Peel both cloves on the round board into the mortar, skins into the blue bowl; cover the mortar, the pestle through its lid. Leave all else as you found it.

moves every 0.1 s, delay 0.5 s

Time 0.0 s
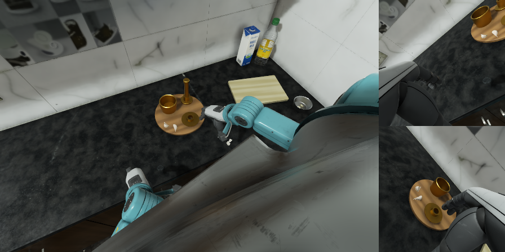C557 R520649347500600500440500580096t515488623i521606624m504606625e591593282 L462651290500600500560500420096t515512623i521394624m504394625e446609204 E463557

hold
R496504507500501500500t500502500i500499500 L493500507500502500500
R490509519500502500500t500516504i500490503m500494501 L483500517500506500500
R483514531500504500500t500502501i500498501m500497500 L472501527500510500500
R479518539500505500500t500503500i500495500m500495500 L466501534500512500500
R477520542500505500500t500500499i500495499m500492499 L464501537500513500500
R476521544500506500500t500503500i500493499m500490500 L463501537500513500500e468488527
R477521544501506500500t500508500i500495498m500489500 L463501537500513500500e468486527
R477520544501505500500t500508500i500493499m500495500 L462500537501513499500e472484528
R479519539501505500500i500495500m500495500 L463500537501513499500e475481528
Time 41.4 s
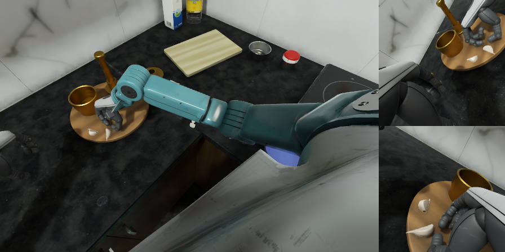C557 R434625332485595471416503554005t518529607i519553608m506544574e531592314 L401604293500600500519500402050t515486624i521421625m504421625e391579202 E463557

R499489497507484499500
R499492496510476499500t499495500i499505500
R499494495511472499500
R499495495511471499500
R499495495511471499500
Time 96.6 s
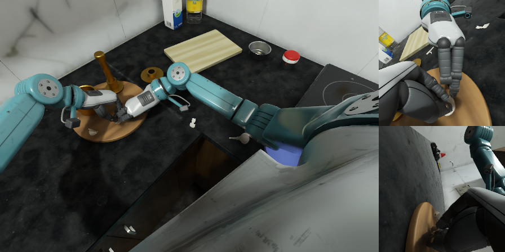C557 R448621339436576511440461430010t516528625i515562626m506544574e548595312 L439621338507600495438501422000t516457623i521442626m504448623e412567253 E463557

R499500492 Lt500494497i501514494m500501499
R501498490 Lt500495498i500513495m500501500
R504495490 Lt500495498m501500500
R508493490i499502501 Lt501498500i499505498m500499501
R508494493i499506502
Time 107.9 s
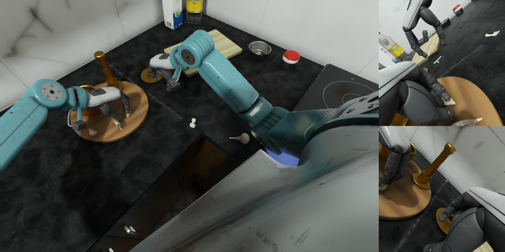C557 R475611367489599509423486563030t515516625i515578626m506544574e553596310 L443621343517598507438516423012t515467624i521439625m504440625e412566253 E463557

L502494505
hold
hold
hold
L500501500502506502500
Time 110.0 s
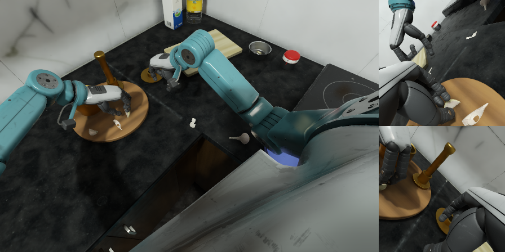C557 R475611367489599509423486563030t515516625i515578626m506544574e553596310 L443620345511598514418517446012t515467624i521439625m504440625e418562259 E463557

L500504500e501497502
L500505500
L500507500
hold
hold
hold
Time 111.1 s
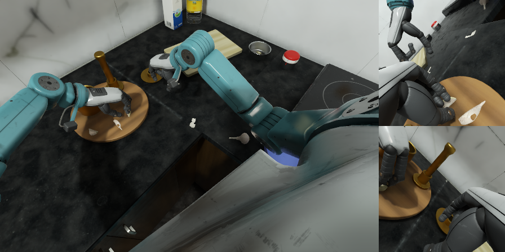C557 R475611367489599509423485563030t515516625i515578626m506544574e552596311 L443622345512598514418518446011t515467624i521440625m504440625e418561259 E463557

L500507499i501498501m499497502
L501506500
L501504500
L503503500
L504503501
L504503501m500496501
L505502501i500497500
hold
L503502500
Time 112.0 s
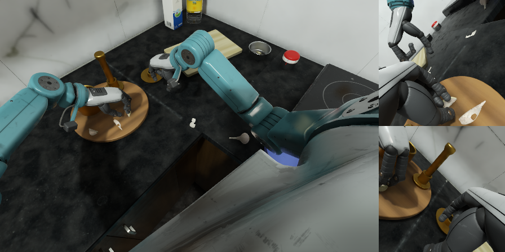C557 R475611367489599509423486563030t515516625i515578626m506544574e553596311 L443622345512598514418518446011t515467624i522440625m504440625e418561259 E463557

hold
Li499501500m500502499
hold
Li500502500
hold
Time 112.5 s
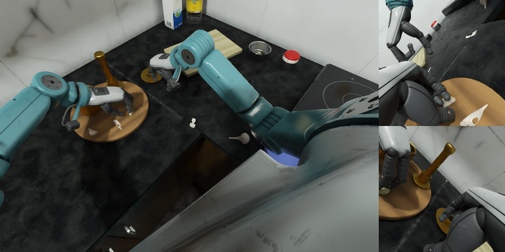C557 R475611367489599509423486563030t515516625i515578626m506544574e553596310 L444622345511598514418517446014t515467624i522438625m504437626e419561260 E463557

hold
L499494501500497500500
L498488502500494500500
L496487502500490500500
L496489502500488500500e479492491
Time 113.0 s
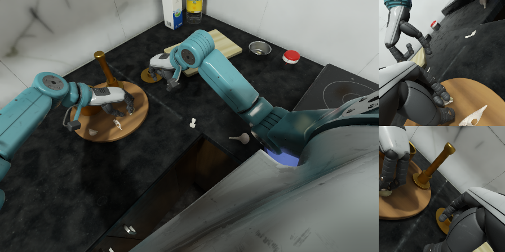C557 R475611367489599509423486563030t515516625i515578626m506544574e553596310 L445622345511598514418517446013t515467624i521439625m504439625e419561260 E463557

L497493501500491500500
hold
hold
hold
Lt500502501i500497501m500501500
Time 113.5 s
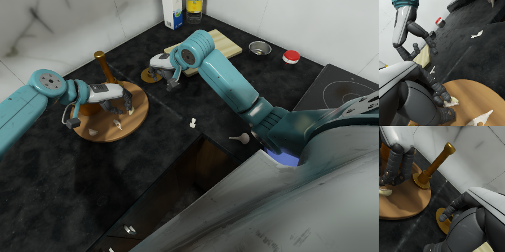C557 R475611367489599509423486563030t515516625i515578626m506544574e553596310 L444619346510598515422517439012t515467624i521440625m504439625e414560258 E463557

Lt500511502i499486503m501507496
Lt500523502i497473502m502518476
Lt500536500i496468500m502517460
Lt501531498i495474497m502508460
Li497483496
Lt500511497i498490497m500500491
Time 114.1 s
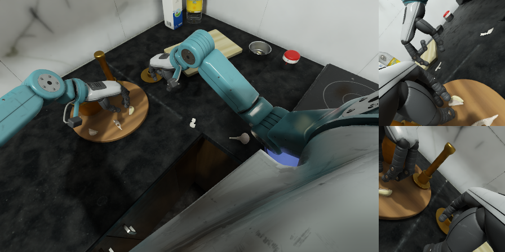C557 R475611367489599509423486563030t515516625i515578626m506544574e553596310 L443617346509598515428517433015t515468625i521438626m504439625e411558256 E463557

Lm500499496
hold
hold
L502502502498490500500t500492501i500503501
L503505503496479500500t500486502i500509502
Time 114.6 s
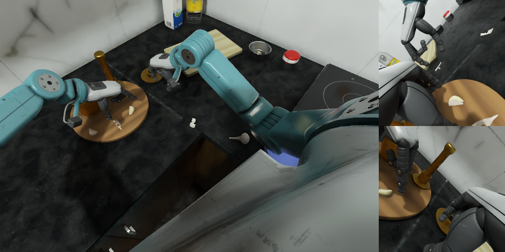C557 R475611367489599509423486563030t515516625i515578626m506544574e553596310 L443617346509598515427517433064t515507625i516399625m506457577e411558256 E463557

L505506503496473500500t500486499i500511501
L505505503496473500500t500488493i500512499
L505506503495472499500t500488487i500511493e504487507
L506506504495471499500t501489485i500512485e509502505
L506506505495469499500t500495491i500511484e514509506
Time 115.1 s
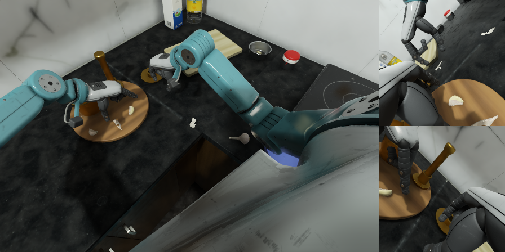C557 R475611367489599509423486563030t515516625i515578626m506544574e553596310 L443617347507599514434515426066t515507624i515397624m506456574e409557256 E463557

L505506506495467500500t500497496i500505496
L505506506495468500500t501486495i501510501m500500498e523513509
L504506505496470500500t500498499i500500499m500501500e526518508
L502505503497477500500t501489497i503512491m500500498e523516505
L502502501498488500500t500505500i500493498m500500501e513508503
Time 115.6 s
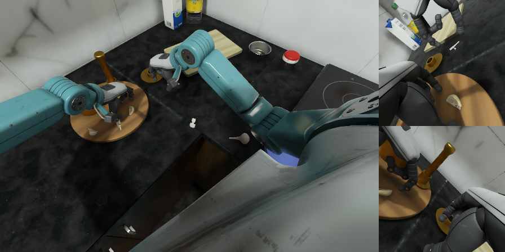C557 R475611367489599509423486563030t515516625i515578626m506544574e553596310 L445621348502600508472509404035t516487612i515417618m506456574e410552258 E463557

L501501500t500504500i500497499
Lt500507501i499494501
hold
Lt500502500
hold
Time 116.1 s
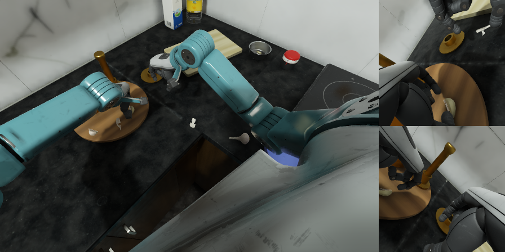C557 R475611367489599509423485563030t515516625i515578626m506544574e553596310 L448624350500600501526500403018t516476606i517430607m506456573e422560262 E463557

hold
hold
L500502500
L499505500
L500506500
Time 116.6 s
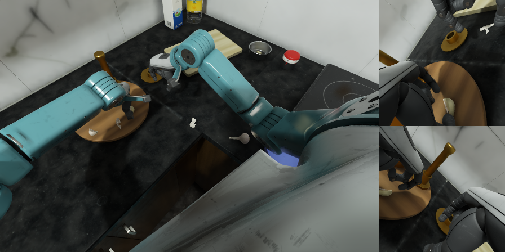C557 R475611367489599509423486563030t515516625i515578626m506544574e553596310 L448623350500600500527500404028t516483607i516424608m506456574e422560262 E463557

L500506500
L500506500
L499506500
L500506501
L500506500
L500505500
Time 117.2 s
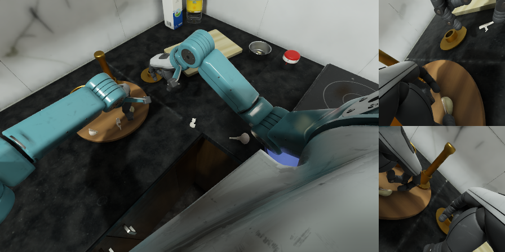C557 R475611367489599509423486563030t515516625i515578626m506544574e553596310 L448625350500600500527500404028t516483607i516424608m506456574e423560262 E463557

L500500500i500499500
hold
hold
hold
hold
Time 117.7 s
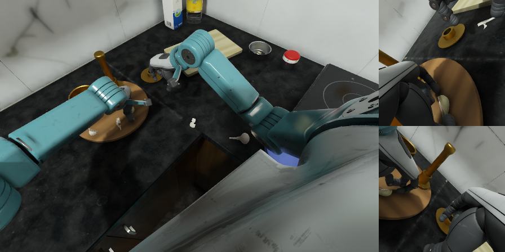C557 R475611367489599509423485563030t515516625i515578626m506544574e553596311 L448628350500600500527500404028t516483607i516424608m506456574e424562262 E463557

hold
hold
hold
hold
Lt500495500i500505500
hold
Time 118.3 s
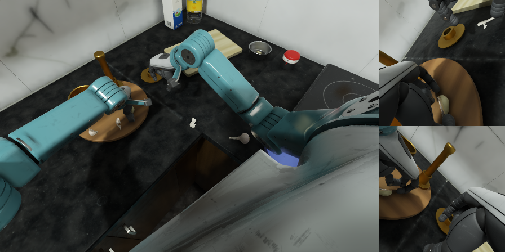C557 R475611367489599509423486563030t515516625i515578626m506544574e553596310 L448628350500600500527500404028t516483607i516423607m506456574e424562262 E463557

L500501499t500495500i500505500
Li501505500
L500501500i501505500
Li501505500
Li499500500
Lt501499499i500501499m500500499
Lm500500497
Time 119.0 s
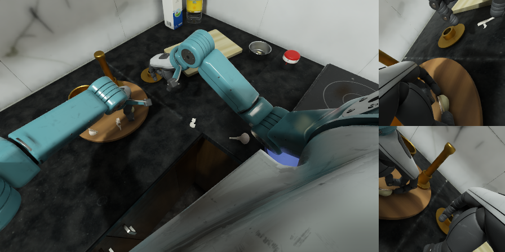C557 R475611367489599509423486563030t515516625i515578626m506544574e553596310 L448628350500600500527500404020t516478607i517429607m506456574e424562262 E463557

Lt500498499i500502500
Lm500500497
Lm500500497
Lm500500497
hold
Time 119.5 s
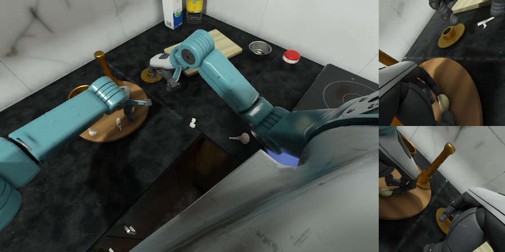C557 R475611367489599509423486563030t515516625i515578626m506544574e553596310 L448628350500600500527500404018t517478606i517432607m506456573e424562262 E463557

hold
L500500500
L501499500
L503499501
L504498502
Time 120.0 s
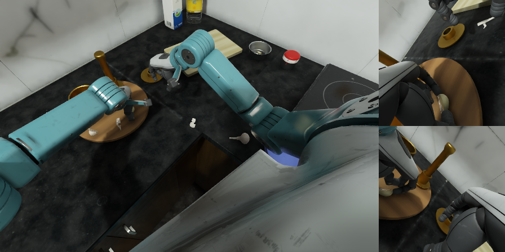C557 R475611367489599509423486563030t515516625i515578626m506544574e553596310 L448628350500600500527500404018t517477607i517432607m506456569e424562262 E463557

L504498501
L505497501
L505497501
L504496502
L503495501
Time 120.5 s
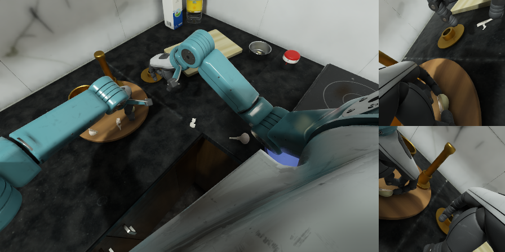C557 R475611367489599509423486563030t515516625i515578626m506544574e553596310 L449627350500600500527500404018t516477606i517432608m506456568e425562262 E463557

L502494501
L501496500
hold
hold
hold
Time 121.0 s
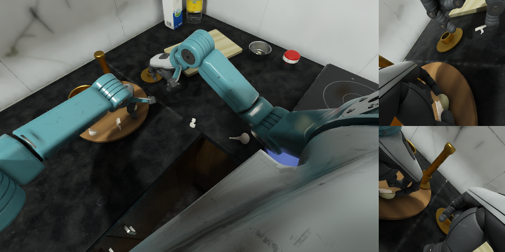C557 R475611367489599509423486563030t515516625i515578626m506544574e553596310 L451626351500600500527500404018t516477606i517432608m506456568e426561262 E463557

L495493500501499501500
L489485501502498501500
L484477501502497501500
L481474501502496501500
L478473501503496501500
L474476501503496501500
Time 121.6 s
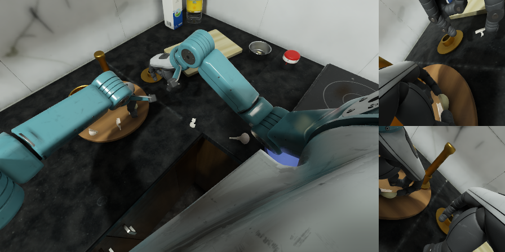C557 R475611367489599509423486563030t515516625i515578626m506544574e553596310 L451624351500600500527500404018t516477606i517432608m506456568e426561263 E463557

L470482502502497501500e483488495
L467489503i501503499
L465495503
L463499503
L464500503
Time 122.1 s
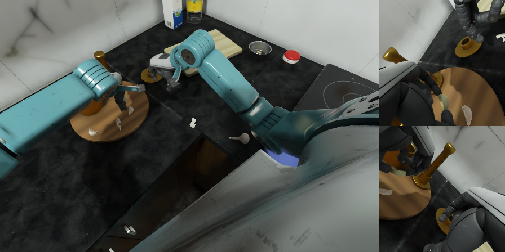C557 R475611367489599509423485563030t515516625i515578626m506544574e553596310 L441612352498600505533505406018t516477606i517432608m506456568e416555261 E463557

L465501502
L469501502501500501500
L475501502
L486501501
hold
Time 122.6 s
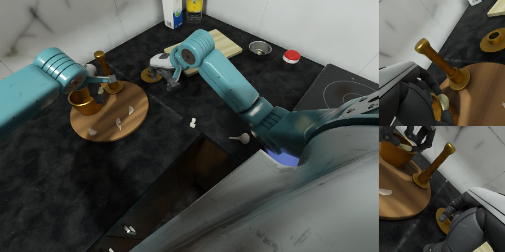C557 R475610367489599509423486563030t515516625i515578626m506544574e553596310 L423608353497600506535506406018t516477606i518432608m506456568e410552258 E463557

L500500500
hold
hold
L500504500
L500507500500499499500
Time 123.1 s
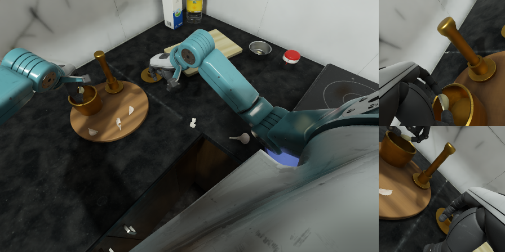C557 R475610367489599509423486563030t515516625i515578626m506544574e553596310 L411608354497600507534507406018t516477606i518432608m506456568e408552256 E463557

L500510499
L501509499t500499500
L501506500t500499500i500501500
Lt500501500i500499500
Lt500502499i500498500
Lt500503500i500498500
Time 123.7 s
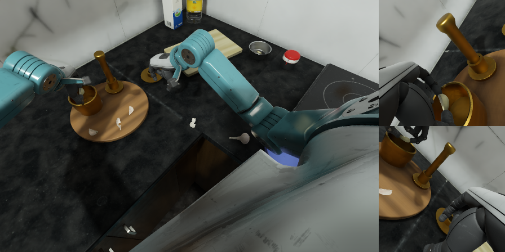C557 R475610367489599509423486563030t515516625i515578626m506544574e553596310 L411610354497600507535507407018t516477606i518432608m506456568e409553256 E463557

Lt499503500i499496500m500500501
Lt500501500i499496500m500500503
Lt500501500
hold
hold
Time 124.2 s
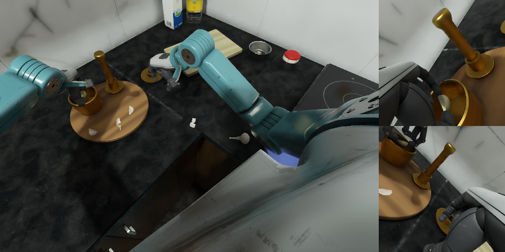C557 R475610367489599509423486563030t515516625i515578626m506544574e553596310 L412612354497600506535507407021t516479606i518430608m506456568e409554257 E463557

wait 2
L499493499
L498486496500498499500i500499500e492491497
L496486486500492499500m500500501e484491490
L494492474500485500500t500501500i500499500m500500502
L492497464500480500500m500500502
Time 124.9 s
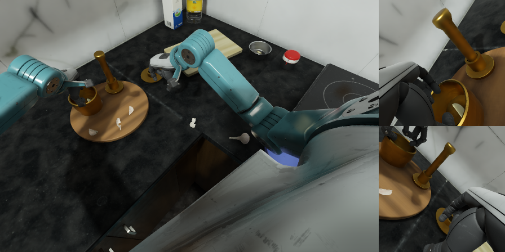C557 R475610367489599509423486563030t515516625i515578626m506544574e553596310 L412612354497600506535507407024t516481607i517426608m506456571e409554257 E463557

L491499459500476500500t500502500i500498500m500500502
L491500457499475500500
L492500459499476500500
L493500464499479500500e490501488
L494500472499483500500
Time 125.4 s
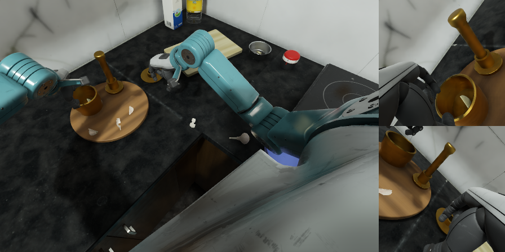C557 R475611367489599509423486563030t515516625i515578626m506544574e553596310 L410607347497600507549507413025t516481607i517425608m506456573e403552253 E463557

L496500484499490500500
hold
hold
hold
hold
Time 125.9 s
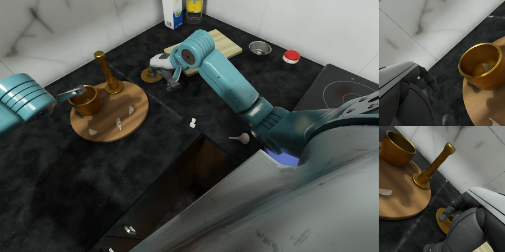C557 R475611367489599509423485563030t515516625i515578626m506544574e553596310 L405607325495600505581507441028t516483607i517423608m506456574e394554243 E463557

R500499500 L500499500
R500494500e503493502 L501494500e506512496
R500485500e506482504 L501485500e514521492
R501477500e507474504 L500478499e520520491
R501475499e506472504 L500476499e523514493
R500478500e505473503 L500479500e525511495
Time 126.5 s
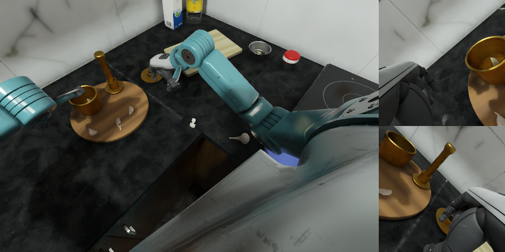C557 R475611367489599509423486563030t515516625i515578626m506544574e553596310 L405607324495600504582507444028t516483607i517423608m506456574e394554242 E463557

R499484501e505475501 L500485501e527509496
Re505483500 Le527513497
L500499500
Le507508499
hold
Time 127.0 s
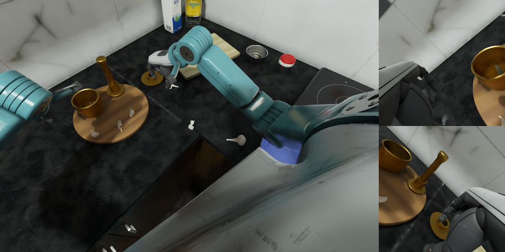C557 R474609369489599509423485563030t515516625i515578626m506544574e553594314 L403605325495600504582507444028t516483607i517423608m506456574e400568241 E463557

L500500500
hold
E495500
R500500500 L500500500 E475498
E443496
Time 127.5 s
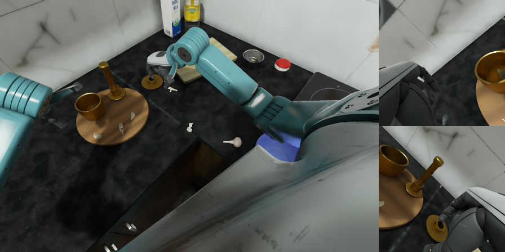C557 R473611371489599509423486563030t515516625i515578626m506544574e554592316 L402607327495600504582506444028t516483607i517423608m506456574e409579241 E463557

E410494
E385493
E375493
E382493
E406494
